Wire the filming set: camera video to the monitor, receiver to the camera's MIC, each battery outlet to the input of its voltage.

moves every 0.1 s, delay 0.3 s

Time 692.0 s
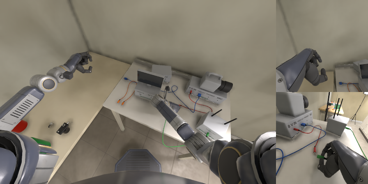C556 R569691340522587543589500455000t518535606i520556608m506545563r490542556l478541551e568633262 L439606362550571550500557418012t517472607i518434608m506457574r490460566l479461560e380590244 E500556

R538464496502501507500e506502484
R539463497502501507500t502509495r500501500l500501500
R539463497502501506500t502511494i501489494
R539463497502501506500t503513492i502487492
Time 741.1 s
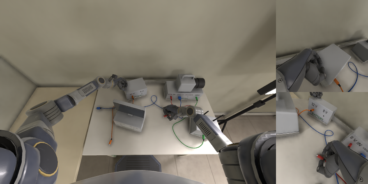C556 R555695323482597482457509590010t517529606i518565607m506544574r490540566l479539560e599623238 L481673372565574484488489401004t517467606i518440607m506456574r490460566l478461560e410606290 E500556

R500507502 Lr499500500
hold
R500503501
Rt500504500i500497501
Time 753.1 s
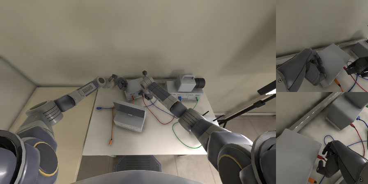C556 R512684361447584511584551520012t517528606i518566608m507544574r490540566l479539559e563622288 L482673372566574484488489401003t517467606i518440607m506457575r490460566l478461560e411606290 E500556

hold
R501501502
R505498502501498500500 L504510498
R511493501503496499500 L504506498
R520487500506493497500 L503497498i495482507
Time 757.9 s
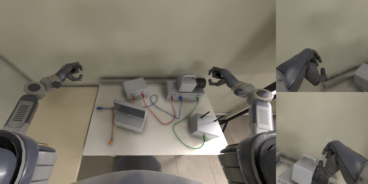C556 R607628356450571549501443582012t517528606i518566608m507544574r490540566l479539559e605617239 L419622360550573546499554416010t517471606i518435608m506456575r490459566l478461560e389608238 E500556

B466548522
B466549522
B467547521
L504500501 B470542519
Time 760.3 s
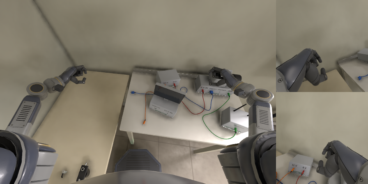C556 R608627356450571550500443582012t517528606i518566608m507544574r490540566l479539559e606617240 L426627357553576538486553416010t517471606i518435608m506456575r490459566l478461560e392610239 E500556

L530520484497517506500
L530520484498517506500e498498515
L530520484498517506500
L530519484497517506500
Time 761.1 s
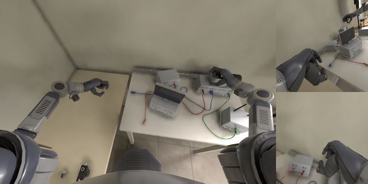C556 R608627356450571550500443582012t517528606i518566608m507544574r490540566l479539559e606617240 L453646342549587504436539433010t517471606i518435608m506456575r490459566l478461560e391609249 E500556

L531520484497517506500e507498528
L531520485497516506500e509498529
L531520484498516506500e511498529
L531520484498517506500
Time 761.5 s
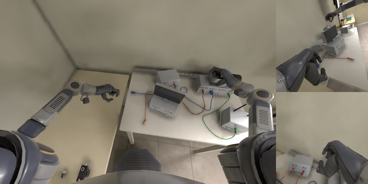C556 R608627356450571550500443582012t517528606i518566608m507544574r490540566l479539559e605617240 L467655335539591489418530451010t517471606i518435608m506456575r490459566l478461560e393609259 E500556

L531520483498517506500
L531519483498516506500
L531520483497516506500
L531520483497517506500e528498533
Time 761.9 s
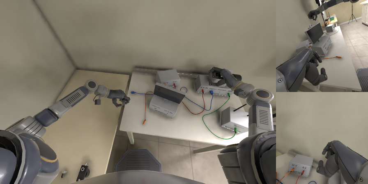C556 R608627356450571550500443582012t517528606i518566608m507544574r490540566l479539559e605617240 L480665328526594477406520474010t517471606i518435608m506456575r490459566l478461560e398608272 E500556

L531520484498517506500e532498532
L531520484498516505500e537500529
L531521483498516505500
L528522484498515505500
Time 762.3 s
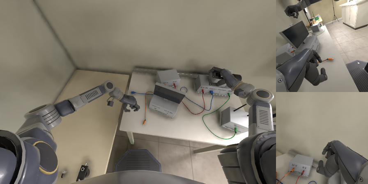C556 R608627356450571550500443582012t517528606i518566608m507544574r490540566l479539559e605617240 L492673321512594469401511495010t517471606i518435608m506456575r490459566l478461560e409608286 E500556

L524523486498512505500
L515520491499508503500
L506515495
L500508498
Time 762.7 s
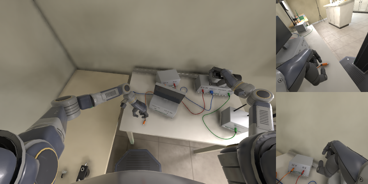C556 R608627356450571550500443582012t517528606i518566608m507544574r490540566l479539559e605617239 L506684313493593464402502522010t517471606i518435608m506456575r490459566l478461560e426608296 E500556

L498502499501500500500
hold
hold
hold
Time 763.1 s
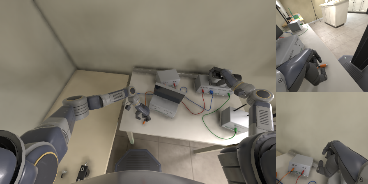C556 R607627356450571550500443582012t517528606i518566608m507544574r490540566l479539559e605617239 L509690312490593464404500527010t517471606i518435608m506456575r490459566l478461560e435610298 E500556

hold
hold
L498499498
hold
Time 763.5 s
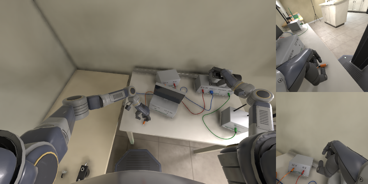C556 R607627356450571550501443582012t517528606i518566608m507544574r490540566l479539559e605617239 L509690312489593464404500527010t517471606i518435608m506456575r490459566l478461560e435610298 E500556

hold
hold
L503505499
L506512499
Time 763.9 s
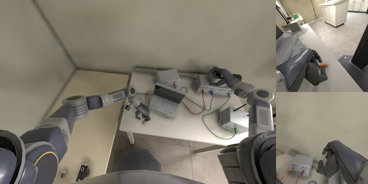C556 R607627356450571550500443582012t517528606i518566608m507544574r490540566l479539559e605617239 L509690311490593464404500527010t517471606i518435608m506456575r490459566l478461560e435610298 E500556

L508515498500501499500
L508516498
L506515498
L502512499500500500500e515500501
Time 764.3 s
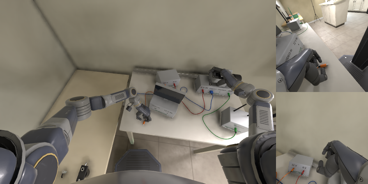C556 R608627356450571550500443582012t517528606i518566608m507544574r490540566l479539559e605617239 L511693312490593464404500527010t517471606i518435608m506456575r490459566l478461560e438611298 E500556

L500508499
L499505500
L499502499
hold
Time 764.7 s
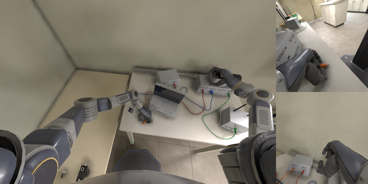C556 R607627356450571550500443582012t517528606i518566608m507544574r490540566l479539559e605617239 L513700311490593464404500528010t517471606i518435608m506456575r490459566l478461560e445613297 E500556

hold
Lt499497500i500504500
Lt500496500i501505500
hold
Li501505500
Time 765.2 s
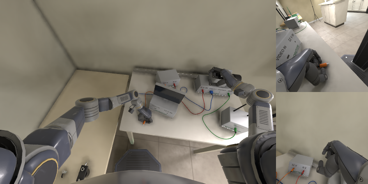C556 R607627356450571550501443582012t517528606i518566608m507544574r490540566l479539559e605617240 L513700311490593464404500528010t518471606i518435608m506456575r490459566l478461560e446613297 E500556

Lt499498501i500505501
hold
Li499500500
Lt500494496i501507495m500500498r500500499l500500499
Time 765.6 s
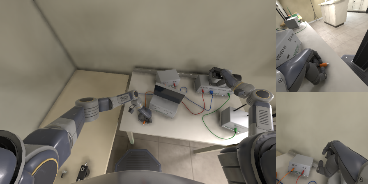C556 R607627356450571550501443582012t517528606i518566608m507544574r490540566l479539559e605617240 L513700311490593464404500528003t518467606i519441608m506456575r490459566l478461560e446613297 E500556

Lt502486492i503514491m500500497r500500497l501500497
Lt502481488i504518487m500500497
Lt502482489i504517489m500500497r500500497l501499497
L499495499t502480489i504518489m500500497r500500497
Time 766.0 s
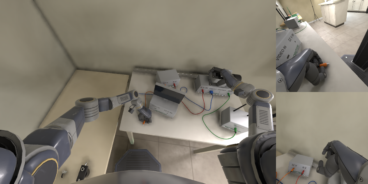C556 R607627356450571550500443582012t517528606i518566608m507544574r490540566l479539559e605617240 L513700311490593464404500528001t518465605i519444607m506456573r490459565l478461559e446613297 E500556

L499489499t501484492i503515492m500500497l500500498
L499479499t501489494i502511494m500500497r500500497l500500498
L499473499t501492496i502508496m500500497l500500498
L498482499m500500497r500499497l500499498
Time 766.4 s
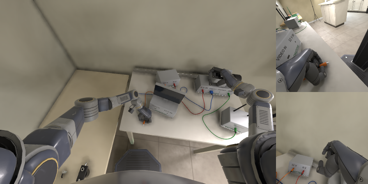C556 R607627356450571550500443582012t517528606i518566608m507544574r490540566l479539559e605617239 L513699311490593464404500528000t518464606i519444607m506456569r490460561l479460555e446613297 E500556

L498494498t501491495m500500497r500499497l500499498
hold
Lm500499498r500499498l500499498
hold
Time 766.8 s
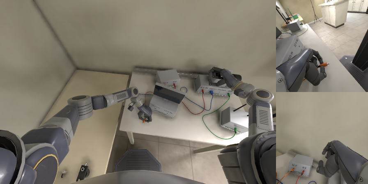C556 R607627356450571550500443582012t517528606i518566608m507544574r490540566l479539559e605617239 L513691311490593464404500528000t518465606i521444608m506456565r490459558l478459553e440611299 E500556

hold
hold
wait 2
L501493499500497501500
L502486499500493501500
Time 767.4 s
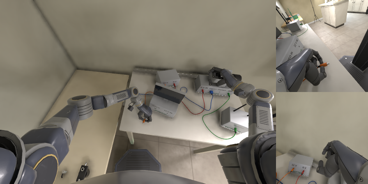C556 R607627356450571550500443582012t517528606i518566608m507544574r490540566l479539559e605617239 L513691311490593464404500528000t518465606i520444608m506455563r490458556l478458550e440611298 E500556

L503482499500488502500e482493502
L505480499499484503500
L505482499499482503500
L505487498499482503500
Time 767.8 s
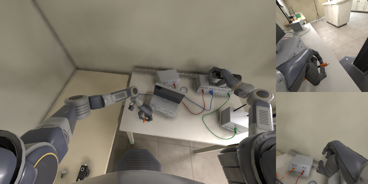C556 R607627356450571550501443582012t517528606i518566608m507544574r490540566l479539559e605617239 L514688311491593463403499523000t518465606i520444608m506455563r490458556l478458550e437610298 E500556

L506491498499482503500
L506494498500482504500e491494501
L506497499500482504500e493492503
L506498499499482503500e495493503
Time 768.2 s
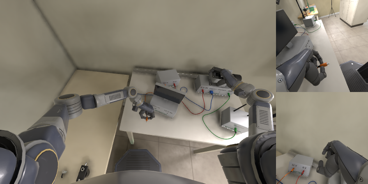C556 R608627356450571550500443582012t517528606i518566608m507544574r490540566l479539559e605617239 L517681311497592460400494494000t518465606i520444608m506455563r490458556l478458550e429607298 E500556

L505499498499481503500
L505501498499481503500
L506501498499482503500t502491495r499499500
L506501498500482503500
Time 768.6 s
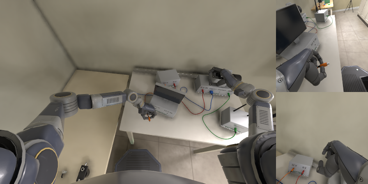C556 R608627356450571550500443582012t517528606i518566608m507544574r490540566l479539559e605617239 L521680311503591459407488466000t518465606i520444608m506455563r490458556l478458550e425605299 E500556

L506501497500482504500
L506502497499482504500
L506502498499481504500
L505501498499481503500
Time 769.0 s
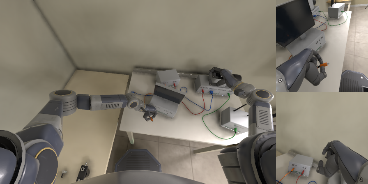C556 R608627356450571550500443582012t517528606i518566608m507544574r490540566l479539559e605617239 L524680311510592461420484442001t518465606i520444608m506455563r490457556l478458550e425603300 E500556

L505501498500482503500e507515491
L506501499500482504500e510514492
L506502499499481504500e513515491
L506502498499481503500e513514491
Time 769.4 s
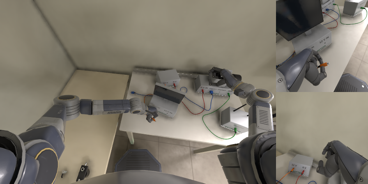C556 R607627356450571550501443582012t517528606i518566608m507544574r490540566l479539559e605617240 L527681310515592463441478422001t518465606i520444608m506455563r490457556l478458550e427608297 E500556

L506502497499482502500e514512492
L505501498499482502500
L505501498498482501500
L505502498497482500500
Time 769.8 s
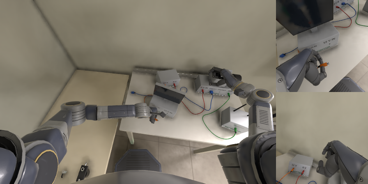C556 R607627356450571550500443582012t517528606i518566608m507544574r490540566l479539559e605617240 L530682310521592467466475409001t518465606i520444608m506455563r489457556l478458550e432614293 E500556

L505502498497482499500
L505502498497482499500e513507495
L505502498496482499500e514505497
L506502498496482499500t503490495i500508496e515505496
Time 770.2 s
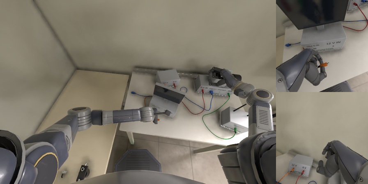C556 R607627356450571550500443582012t517528606i518566608m507544574r490540566l479539559e605617240 L533683310529591470493471405001t518465606i520444608m506455563r489457556l478458550e437619289 E500556

L506501497497482499500e515504496
R497499498t500504500i500496500 L505501498497482499500
R489499497498500500500t501504498i501496498 L505502497497482499500
R479499496494500499500t502515494i503486493m500500498r500500498l500500498 L506502497497482499500
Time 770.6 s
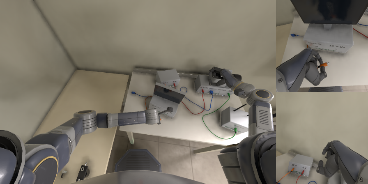C556 R607627356450571550500443582012t517528606i518566608m507544574r490540566l479539559e605617240 L536684309538589474519466408001t519465606i520444608m506455563r489457556l478458550e443622287 E500556

R465500495490500499500t500503499i500498499m499500500r500500501l500500501 L506501498496482499500
R453500494487501499500t501510496i501489496m500500499r500500499l500500499e509491492 L505501498496482499500
R448500493485501498500t499494504i498505504m500500501r500500501l500500501e515485496 L505501497497482500500
R447500493485500498500t499495503i499505503m500500501e516483504 L506501498497482500500
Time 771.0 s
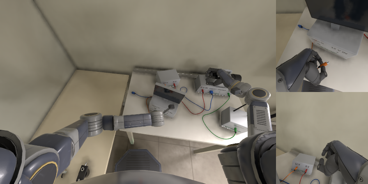C556 R601627355450574545500448586000t518538603i520556604m506544573r490540565l479539558e605617238 L539685309545587482543461419000t520465606i519444608m506455563r489457556l478458550e449624285 E500556

R446500493485500499500e515484513 L506502498497483499500t500491495
R447500493485501499500e513486521 L506502498497483499500
R447500494485501499500e509488528 L506501497496482499500
R447500494485501499500e505490536 L506501497496482499500
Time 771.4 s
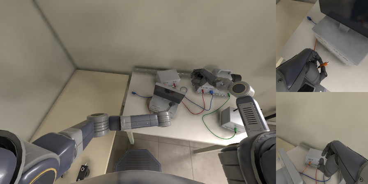C556 R578628352453584528499468595002t517534606i518560607m506544574r490540566l479539559e610612237 L543686309550586491564457436000t520465606i519444608m506455563r489457556l478458550e457624284 E500556

R447501493485501499500e501491542 L506502497497482499500
R447501493485501499500e497491546 L506501498497483499500
R450502494486500499500e492491546 L507500503497486499500
R455504494488500499500e489493542 L508500507498489499500t499490495i502510494
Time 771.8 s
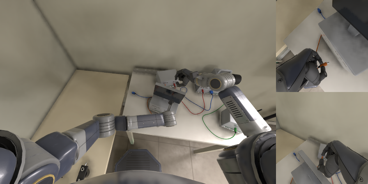C556 R558629349454588510500488599004t517534606i518561607m506544574r490540566l479539559e614607249 L545687308552585499576453455000t520465606i519444608m506455563r489457556l478458550e464623283 E500556

R470506496492501499500 L507500509
R484506497495501500500 L504499509500499500500
R494503498498500500500 L502499505500500500500
R498500498
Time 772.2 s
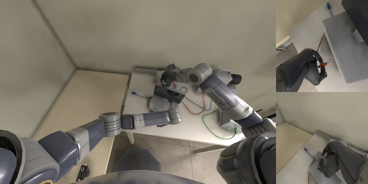C556 R535631345456589490500511599004t517534606i518561607m506544574r490540566l479539559e611603268 L550687310552585507584450476000t519465606i522444608m506455563r489457556l478458550e471620283 E500556

L499499499
hold
hold
hold
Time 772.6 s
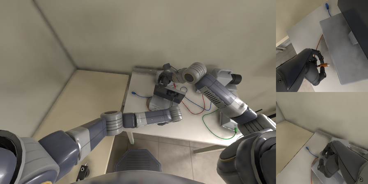C556 R532632345456589488501514599004t517534606i518561607m506544574r490540566l479539559e609603272 L551687313552585507584450477000t517465606i523445608m506455563r489457556l478458550e473619284 E500556

R498499499
L498500499
hold
R498499499
hold
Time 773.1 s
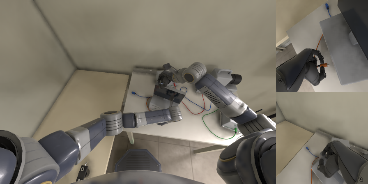C556 R532632345456589488501514599004t517534606i518561607m506544574r490540566l479539559e609603272 L551687313552585507584450477000t517465606i523445608m506455563r489457556l478458550e473619284 E500556

hold
hold
R499506498
R499517498
R499521499
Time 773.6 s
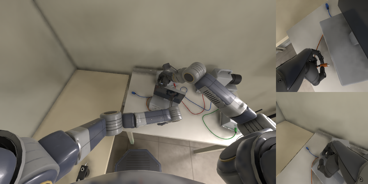C556 R532632345456589488501514599004t517534606i518561607m506544574r490540566l479539559e609603272 L550687313552585507584450477000t517465606i523445608m506455563r489457556l478458550e473619284 E500556

R499517499
R499512498
R499512497
R499512497i499503503
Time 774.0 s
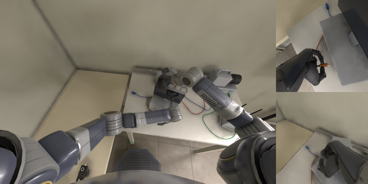C556 R532638346456589489501513599003t517534606i519559606m506544574r490540566l479539559e608606270 L550687313552585507584450477000t517465606i523445608m506455563r489457556l478458550e473619284 E500556

R498513497i498504504
R498513497i498504505
Ri498506506
Ri497506506
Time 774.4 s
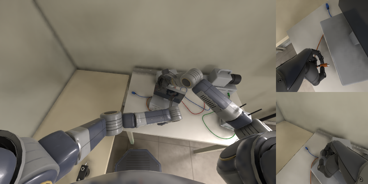C556 R532639347456589491501511599002t517534606i519558605m506544574r490540566l479539559e608607269 L550687313552585507584450477000t517465606i523445608m506455563r489457556l478458550e473619285 E500556

Ri497507506
Ri497508507
R499514496i497509507 L500500502498497500500
Ri497509508 L502502506496491499500
Ri496510508 L503502508495491499500
Ri496511508 L502501506497495500500
Ri496511508 L501499506
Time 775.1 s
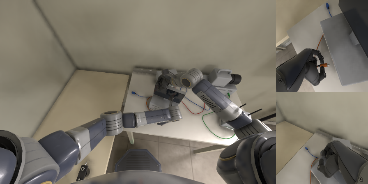C556 R532638347456589492501510600002t517534606i519558605m506544574r490540566l479539559e608607269 L551687314552585507584450479000t517465606i523445608m506455563r489457556l478458550e474619286 E500556

Ri496512509 L501499505
Ri496513509 L502499504
L501499503
Ri496514509 Lt503488493i498511494
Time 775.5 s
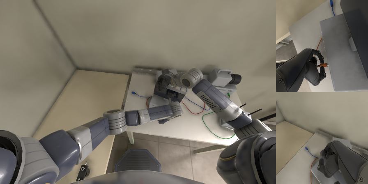C556 R532638347456589491501510600002t517534606i519558606m506544574r490540566l479539559e608607269 L552688317552585509585449489000t517465606i523445608m506455563r489457556l478458550e477617286 E500556

Lt503486491i498513492
Lt504486492m500500499
Ri495515509
R499514497 L499500501500499500500t505481488i504518488
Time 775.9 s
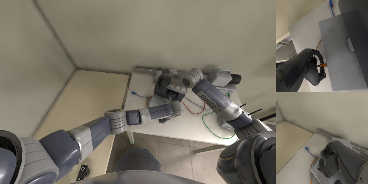C556 R532638347456589491501510599002t517534606i519558606m506544574r490540566l479539559e608607270 L552688318552585508585449489000t516465606i521444608m506455563r489457556l478458550e478616287 E500556

L500499502502497499500t506473480i505524480m500500501l500500501
Ri495515508 L501498503505496499500t507469476i507527476
Ri495516508 L501498505506495499500t507469474i507528474
L501498505506495499500l501500500
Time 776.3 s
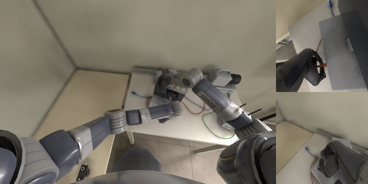C556 R532638347456589491501510599003t517534606i518559606m506544574r490540566l479539559e608607270 L553688318552585509585449488000t516465606i519445608m506455562r489457556l478458550e478616287 E500556

L502498506506495499500
L502497506505495499500i507529473m500500499
hold
hold
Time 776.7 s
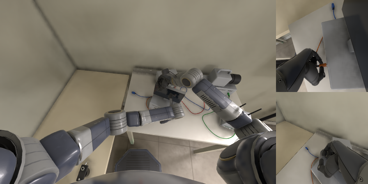C556 R532638347456589491501510599003t517534606i518560607m506544574r490540566l479539559e608607270 L553687319552583519585449490000t515463606i519444608m506455563r489457556l478458551e478617286 E500556

L500497506
Ri495515508 L501497508
L503497510501499500500
L504496511501498500500t509472476
